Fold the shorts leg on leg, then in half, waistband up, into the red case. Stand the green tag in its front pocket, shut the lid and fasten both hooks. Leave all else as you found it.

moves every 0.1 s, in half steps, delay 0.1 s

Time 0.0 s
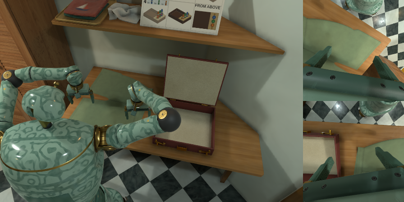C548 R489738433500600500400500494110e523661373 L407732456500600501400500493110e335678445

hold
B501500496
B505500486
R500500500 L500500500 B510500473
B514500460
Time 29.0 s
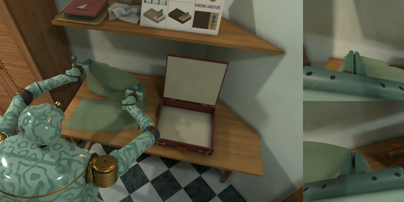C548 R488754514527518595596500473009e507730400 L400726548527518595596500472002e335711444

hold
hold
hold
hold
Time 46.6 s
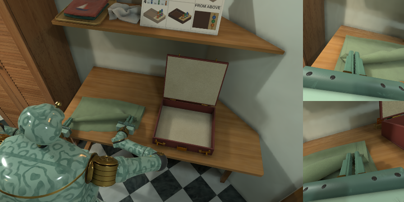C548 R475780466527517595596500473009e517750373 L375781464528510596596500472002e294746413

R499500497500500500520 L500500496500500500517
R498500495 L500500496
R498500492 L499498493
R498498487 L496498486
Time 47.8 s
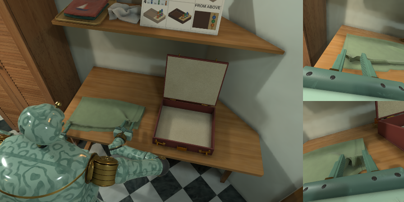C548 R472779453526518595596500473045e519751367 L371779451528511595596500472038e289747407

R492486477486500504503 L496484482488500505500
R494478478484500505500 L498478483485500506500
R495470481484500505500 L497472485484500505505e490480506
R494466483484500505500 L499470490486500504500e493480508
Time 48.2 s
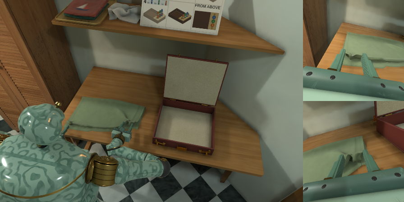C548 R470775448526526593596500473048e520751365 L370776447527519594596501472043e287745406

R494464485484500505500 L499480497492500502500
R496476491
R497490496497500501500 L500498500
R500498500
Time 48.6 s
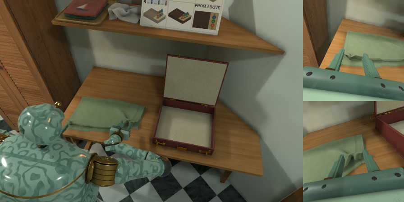C548 R469769445525536590596500473048e521749366 L370772446527526593596501472048e286742407

R500498500500500500500
hold
hold
R500492500e497498494 L501490498e498502487
R501478498e493492484 L501478498e493496471
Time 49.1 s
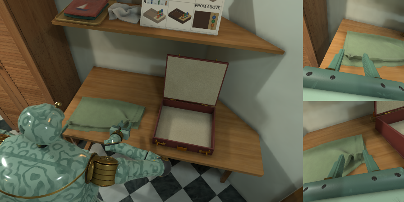C548 R469768445525537590596501473048e521749366 L370771446527525593596501472048e286742406

R499462497e488482480 L499464497501500498500e492482466
R497452496e488476480 L499454497e494472467
R498446499e487472481 L499446497e493470468
R500452500501500498500e491468483 L500452500e497468473
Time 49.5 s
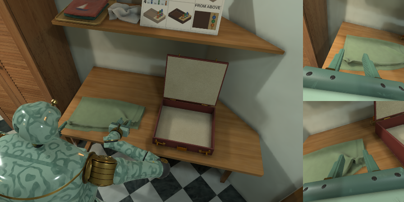C548 R469760445525537590596501473048e519745362 L370763446527525593596500472048e284738401

R501454498e492464486 L500454500502500501500e497466477
R501460498e493464487 L501460498e499466481
R500458500e492464486 L499458497e499466481
R500458500e491464488 L500458500e499466481
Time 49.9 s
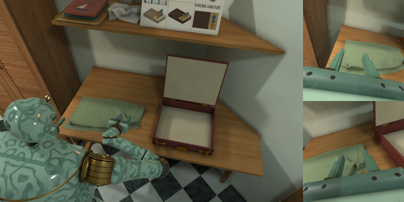C548 R469750445526536590596500473048e517738359 L370753446527524593596501472048e284731395

R500460500e492464489 L500460500e499466481
R500460500e492464489 L500460500e499466481
R498462499e492464489 L498460499e499466481
R499460497e491466488 L501460498e500468479
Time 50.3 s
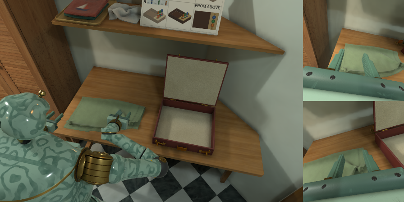C548 R469741445526536590596500473048e516730357 L370744446527524593596500472048e284724391

R500462500e492468486 L501462498e501470478
R500468500e490468485 L500470500498500499500e502472476
R501484498e492482486 L500484500e501484478
R500494500499500502500e493496492 Le502498485
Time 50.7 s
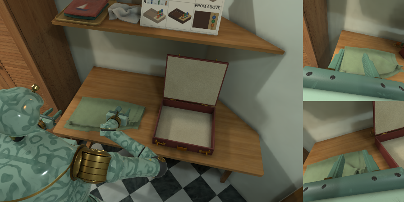C548 R469734445526536590596500473048e513723354 L370737446527525593596500473048e284717387

hold
hold
hold
hold
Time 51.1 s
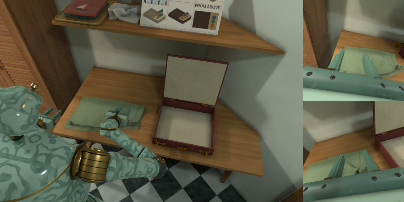C548 R469734445525537589596500473048e513722353 L370737446527525593596500473048e284717385

B501501498
B504503491
B510507481
B516511469
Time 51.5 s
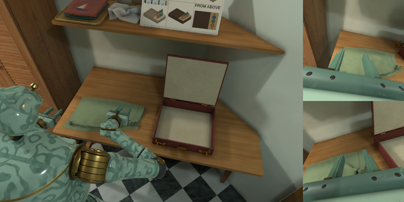C548 R471734445527537589596501471048e512722352 L372737447528525593596500471048e284717387

B521515459
B525518452
B529520446
B531520443
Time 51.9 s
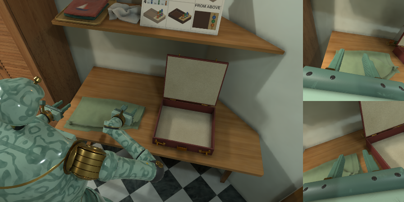C548 R482734446540537584590501457048e509722347 L384737463542525587590500457048e289717418

B530520443
B529520444
B527518449
B523516455
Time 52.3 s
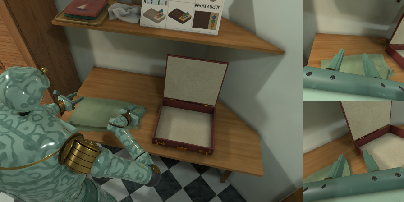C548 R493734444552537577583501444048e506722344 L400737476554525580583500444048e297717441

B518513466
B513510475
B507505487
hold
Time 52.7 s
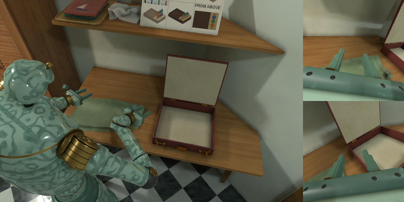C548 R500734443559537572577500436048e503722341 L410737484562525575577500436048e306717461

hold
hold
hold
hold
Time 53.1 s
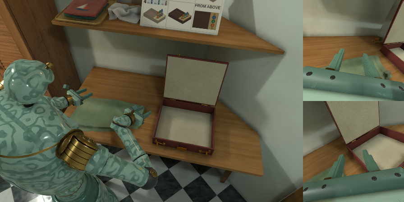C548 R500734443559537572577501436048e503722341 L410737483562525574577500436048e306717462

hold
R498500499499500502503 L500500500500500500503
R492504502500504512500 L507504508495498504500
R483508506500510521500 L513510514489496508500
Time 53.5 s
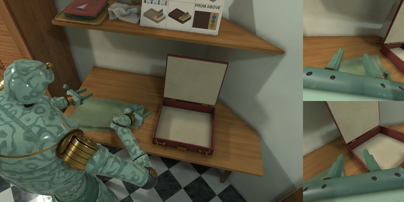C548 R500734443559538571577502436051e503722341 L410737484562526574577500436051e306717462

R480512507500512525500 L516512516486494508500
R478512506500512525500 L516512516486494508500
R478512506500510525500 L514512515488496509500
R477514508499510527500 L514514515488496509503
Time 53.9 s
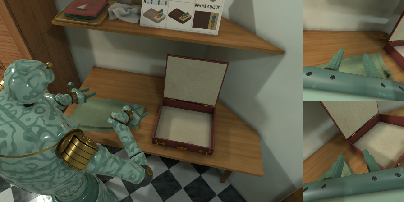C548 R495737445556550566568517429051e496729347 L414740488556538573580499440051e313720464

R474514509499512527500 L514514515486496508500
R474514509500512525503 L515514513486496508500
R474514506501512526500 L514514515488494509500
R474514506500510528500 L514512515488494509500
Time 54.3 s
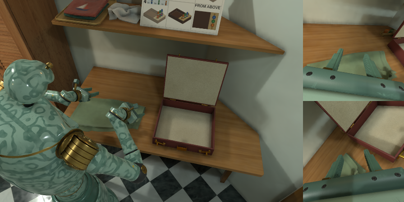C548 R490740447552559562559528424054e491733351 L417743491552547571582498442054e317721465

R474514506499510527500 L513512514486494508500
R474514506500512525500 L514514512486496508503
R471514507500512525500 L514514512486496508500
R471514507500510525500 L511514513488496509500
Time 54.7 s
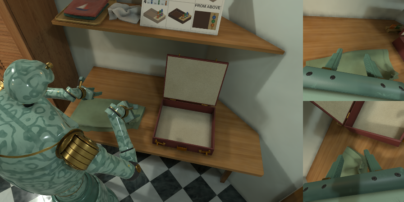C548 R484743448544569558545538420054e483737355 L420746494546557568584498446057e323723467

R472516505499510527500 L514514512488494509500
R470516504499512527503 L513514514486494508500
R470516504500520525500 L512514511486496508500
R469516503499526522500 L510514510486496508500
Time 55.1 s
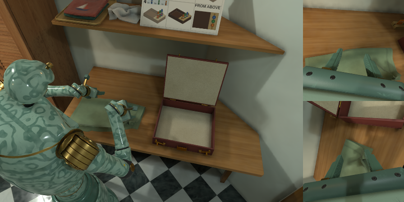C548 R478747449534577554529545416057e475740359 L423750497539567563586498449057e329724468

R469518503500530521500 L510514510488494509500
R469518503500530521500 L512514511489494508503
R469518503497530521500 L512514511487496507500
R466520504497530521503 L510514510486496508500
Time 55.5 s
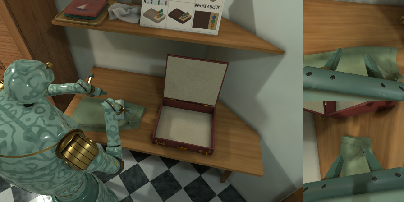C548 R470751450532584544499547412057e459744365 L426754500532576557588499453060e337724469

R466520504500530521500 L508514509488494509500
R468518505500526521500 L509514508489496508500
R480510503498516512500e484498512 L507506504493498505500
Re521496503
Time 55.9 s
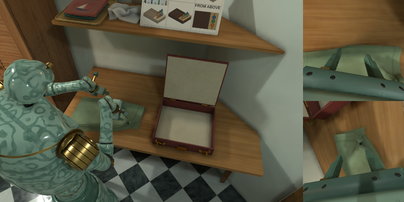C548 R464755451528588539477545414060e450744368 L428756501526581552589500455060e341724470

R496502500501504503500e527498501 L500502500
R481510501500514512500e494500506 L504508505495498502500
R473514503498520515500e474500510 L506512506491496504500
R480508503499514511500e493496508 L504506505
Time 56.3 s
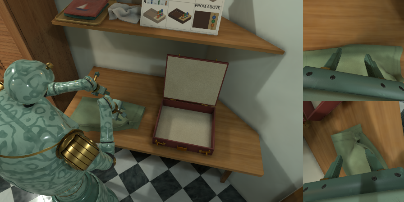C548 R460757452526590535466542416060e450744370 L429758502523584549590500457060e344724470

Re526496503 L502500501497500501500
R493504501500508504503 L503502502497500501503
R478514502499518513500e483498506 L507510504492498502500
R473514503500518516500e484498507 L506510506492498502500
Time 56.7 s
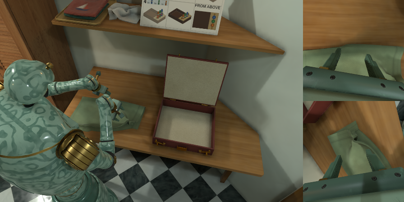C548 R458758452524591533459541419063e452743371 L430759503522586547590500457063e345724470

R486506501500510509500e511498504 L503504504496498503500
R496502500e529496505
R488506500500510509500e510496506 L504504500495498502500
R476514502498522515500e482498508 L506512506492498502500
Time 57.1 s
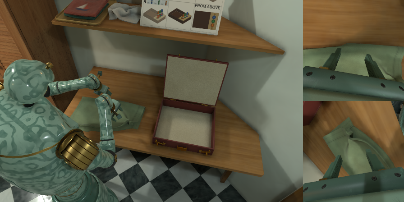C548 R455760452521593531450537422063e453743372 L430760503520588544591500458063e348724471

R476512505499518513500e489498508 L505510507492498502500
Re519496504
R496502500500504504503e530494503 L503500499
R487508499499514511500e506498506 L504506500496498503500
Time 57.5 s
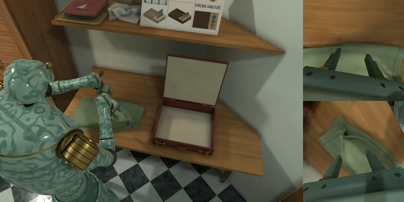C548 R452762453517594529439533428063e453742373 L431762505519590540591499459063e350723471

R471516502497524517500 L506514506491496504500
R468518505497530514500 L508516509488496505500
R473516503497528510500e476496510 L508514507488498505500
R484508500497518505500e508494509 L504508500492498502500
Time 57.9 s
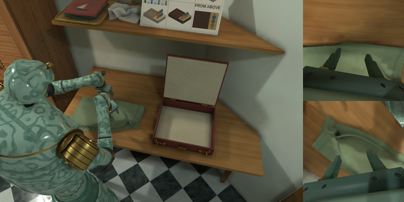C548 R446765454512596524424525440066e450742375 L433765506515593534592499462063e354723471

Re533494507
R496502500499506502500e527494506 L502502501498500499503
R485510503497518505500e495496509 L504508505494498503500
R473516503495528509500e473498512 L508514507490496506500
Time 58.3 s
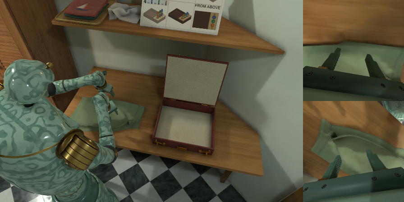C548 R444766454513597522418523447066e454740377 L434766506514594531593498462066e355722471

R469518503495534509500e474496513 L509516508488496505500
R474516501496530507500e495492513 L507514504489498503500
R486508501e527490513 L503506502
R496500500499504502500e551486515
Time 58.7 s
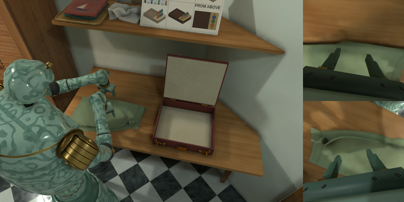C548 R438770454512598516408517465066e452739380 L435769508510597523593499465066e361721471

Re560482516
R494504499498508503500e541482516 L502504501497498501500
R481512501496522507503e507488516 L504512505491496504503
R473516503495530509500e479496513 L508516507488496505500
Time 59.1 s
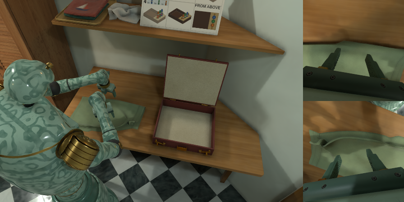C548 R437771454511598514406515471066e460736383 L436770508509597521594499465066e362721471

R469518501494532510500e469500510 L508518507488496505500
R469518501494534510500 L507518504488496505500
R471516502493534508500 L507516504488496505500
R471516502493534508500 L507516504488496505500
